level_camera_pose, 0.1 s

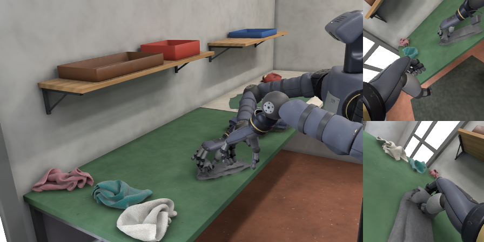R 59 618 1234, -42 90 -14, -85 -44 -29, 13, tips 16 31 125, 21 60 125, 4 59 125, -13 54 122, -28 90 109. L 158 454 932, 0 100 0, 77 0 -64, 52, tips 15 -13 124, 21 -80 125, 4 -80 125, -13 -81 122, -27 -83 109. Base. Camera 647, -2 32 95, 100 5 0
R515654558458590486415456471013t500500500i500500500m500500500r500500500l500500500 L539613483500600500577500436052t500500500i500500500m500500500r500500500l500500500 B500500500

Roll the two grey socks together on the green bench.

R515654558458590486415456471010t499502499i500499500m500499500l500501500 L539614483500600500577500436052m500501500
